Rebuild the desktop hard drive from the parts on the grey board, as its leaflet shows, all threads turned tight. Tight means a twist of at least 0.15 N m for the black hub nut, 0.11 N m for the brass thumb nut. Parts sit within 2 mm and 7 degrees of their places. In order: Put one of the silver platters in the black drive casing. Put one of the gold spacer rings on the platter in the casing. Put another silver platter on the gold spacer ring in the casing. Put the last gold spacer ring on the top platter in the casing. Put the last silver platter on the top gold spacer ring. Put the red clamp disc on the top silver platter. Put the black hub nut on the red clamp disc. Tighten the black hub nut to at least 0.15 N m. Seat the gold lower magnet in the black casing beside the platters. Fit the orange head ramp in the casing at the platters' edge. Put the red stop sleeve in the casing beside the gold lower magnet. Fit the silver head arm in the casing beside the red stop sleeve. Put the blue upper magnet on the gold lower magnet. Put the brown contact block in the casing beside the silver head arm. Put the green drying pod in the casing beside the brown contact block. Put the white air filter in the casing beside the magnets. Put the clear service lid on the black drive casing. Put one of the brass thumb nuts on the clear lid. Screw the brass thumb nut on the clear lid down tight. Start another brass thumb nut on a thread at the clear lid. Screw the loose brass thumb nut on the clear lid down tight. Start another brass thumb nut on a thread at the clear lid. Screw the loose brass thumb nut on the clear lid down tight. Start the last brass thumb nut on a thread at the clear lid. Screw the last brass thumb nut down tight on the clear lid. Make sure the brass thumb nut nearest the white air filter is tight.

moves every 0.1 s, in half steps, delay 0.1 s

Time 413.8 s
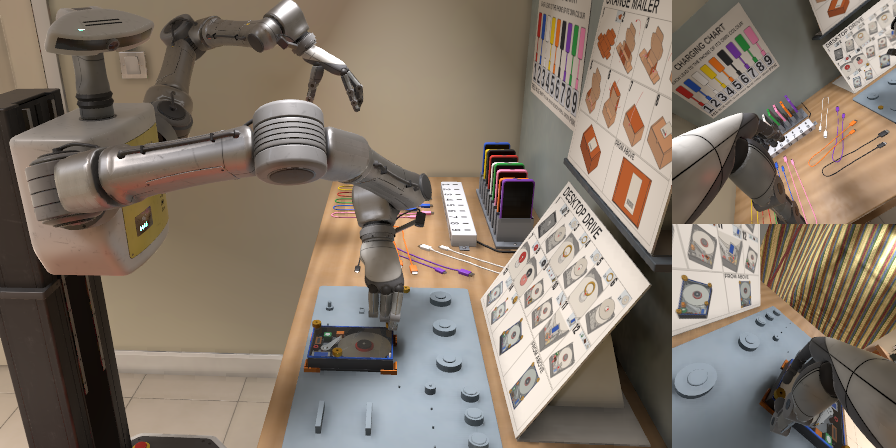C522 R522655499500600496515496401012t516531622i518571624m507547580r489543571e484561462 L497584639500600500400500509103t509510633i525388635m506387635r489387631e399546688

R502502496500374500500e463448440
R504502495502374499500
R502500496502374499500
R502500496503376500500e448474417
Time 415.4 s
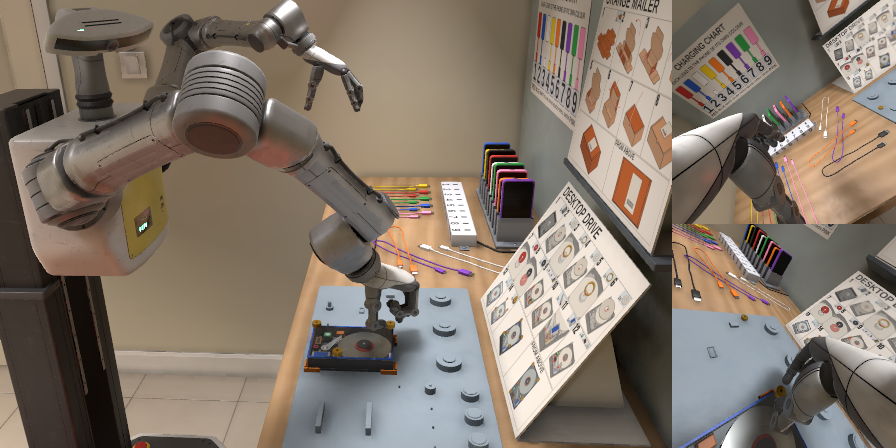C522 R523655499503600502587497548009t517533622i518569624m507547580r489543571e466543438 L497584638500600500400500509103t509510633i525388635m506387635r489387631e399546688

Rt501505500i500495500
Rt501505500i500495500
Rt500501500i500499499
Rt500504498i500496497m500500499r500500499
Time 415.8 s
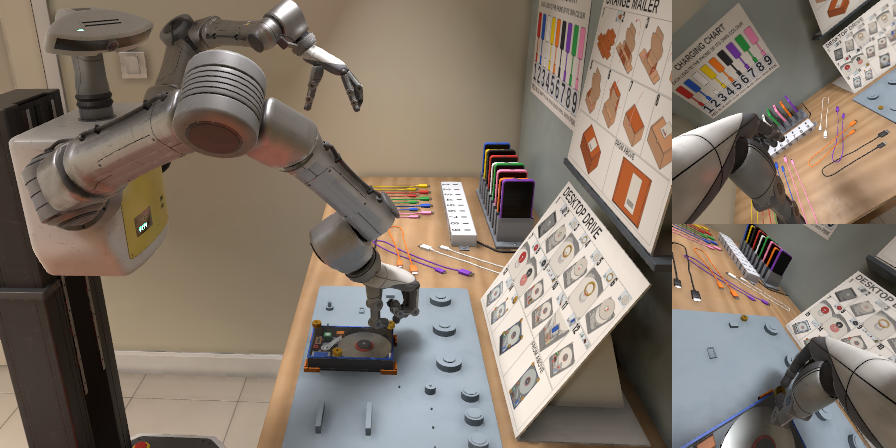C522 R523655499503600502587497548002t517537623i519564625m507547580r489543571e466543438 L496584638500600500400500509103t509510633i525388635m506387635r489387631e399546688

R503504498500508500500t500505498i501495497m500500497r500500497
R502506499500544500500i501495498e505530484
R500504497500582500500t500506498m500500497r500500497
R502504499500610500500t500505498m500500497r500501497e538534534
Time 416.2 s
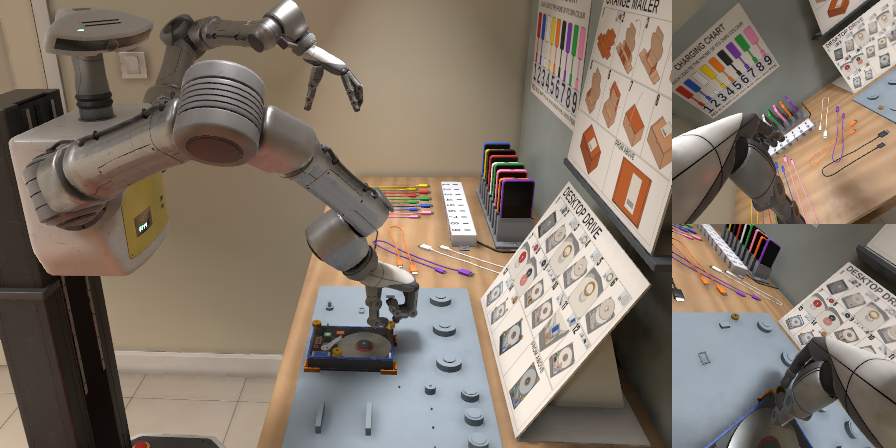C522 R523655499503600501595497531001t518538622i519563623m507547577r489543569e466545435 L496584638500600500400500509103t509510633i525388635m506387635r489387631e399546688

R502504499500622500500t500506498
R501504502499626498500t500507498i500495499m500500497r500501498e561522602
R501504502497626500500t501508497r500501498
R504504502497628500500t501509497i501495498m500500497r500501497
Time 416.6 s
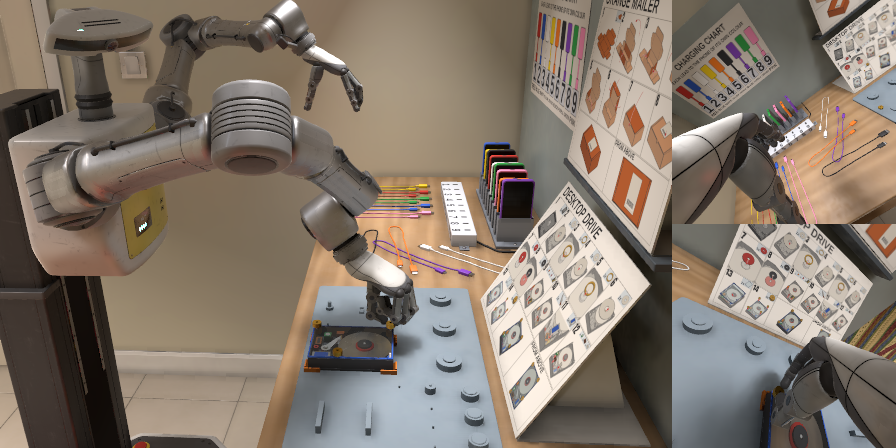C522 R522655499503600499586497449001t517537622i519561623m507547574r489544566e474552444 L496584638500600500400500509103t509510633i525388635m506387635r489387631e399546688

R504506502497628500500t501510496i501494497e546540598
R504506502498626501500t501512496i501493497m500501497r500501497e537536592
R506506501498626501500t501512496
R507506500498626501500t501512496i501492496m500501498r500501498
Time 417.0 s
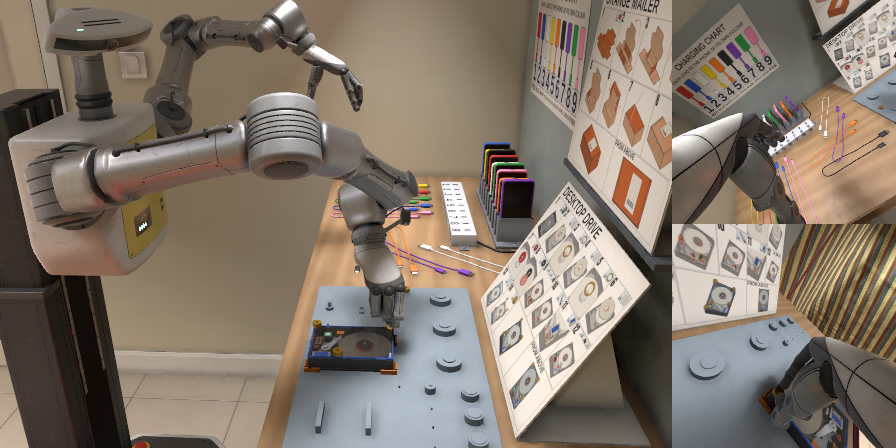C522 R522655499500600497514497401001t517537622i519561624m507548571r489546562e483559461 L496584639500600500400500509103t509510633i525388635m506387635r489387631e399546688

R508506497498628501500t501512496m500501498
R508506497500628500500t501512496
R508506497499626498500t501511496r500500499
R508506494499626498500t501511496i502491496m500500499
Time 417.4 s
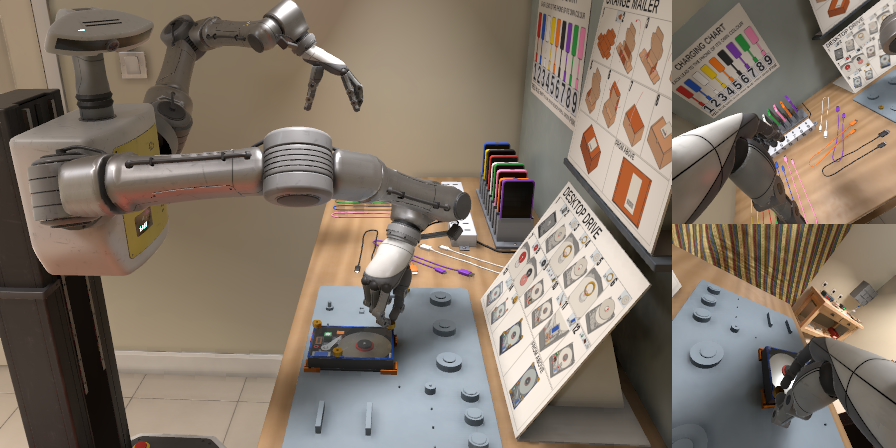C522 R522655500497600497431496428001t518538623i519562624m507549568r489546561e487572467 L497584639500600500400500509103t509510633i525388635m506387635r489387631e399547688

R507506492500628500500t501511496
R507506492500628500500t501511496e487536442
R506506491500626500500t501511495e478522421
R504506492500628500500t501511495e467512402
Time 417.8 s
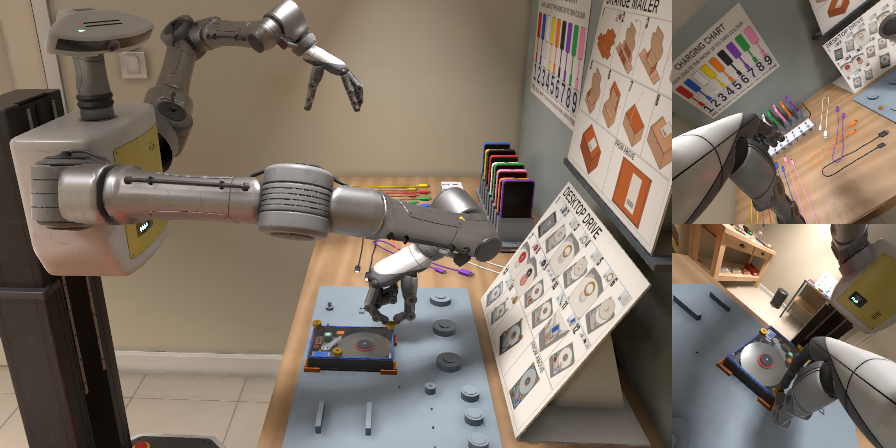C522 R523655501496600500400496508001t518538623i519562624m507549568r489546560e486583459 L497584638500600500400500509103t509510633i525388635m506387635r489387631e399547688

R503506490501628502500t501511495e455504386
R503506490503628500500t501511496e441496382
R501506492502628499500t501511496e432484383
R500506490500628500500t501511496
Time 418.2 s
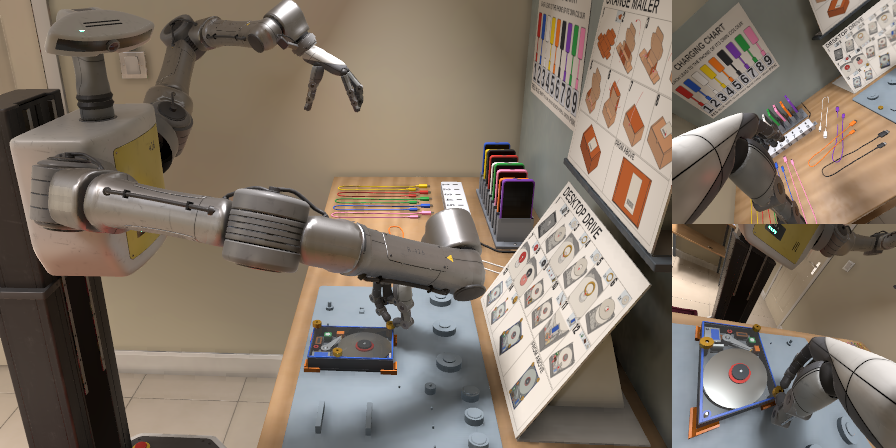C522 R523655500498600502444497583001t518538623i519562624m507549568r489546560e477584437 L497584638500600500400500509103t509510633i525388635m506387635r489387631e399547688

R498506491503628500500t501511495
R500506493503626500500t501511495
R498506494503620500500t501511495
R498506497504592499500t501511495
